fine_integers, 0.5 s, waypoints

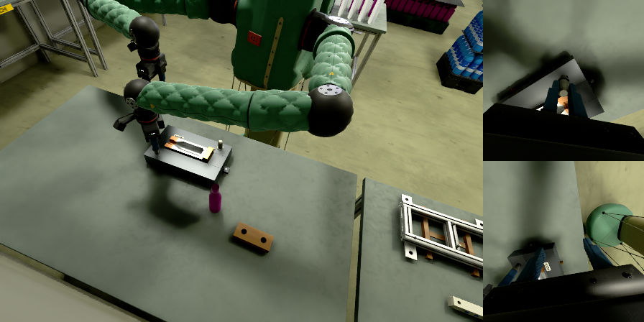R 540 -255 169, 0 1 -100, -99 -15 0, 71. L 717 -131 97, 0 1 -100, -60 -80 -1, 17. Base. Camera 1098 354 763, -57 -23 -79, -48 87 9
53970,-25532,16942,-23738,20472,18,7073,71664,-13080,9712,-29742,9926,5,1690,0,0,0

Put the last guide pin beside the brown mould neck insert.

53973,-25492,16942,-23822,20552,-10,7073,71664,-13080,9712,-29751,9929,9,0,2,8,9
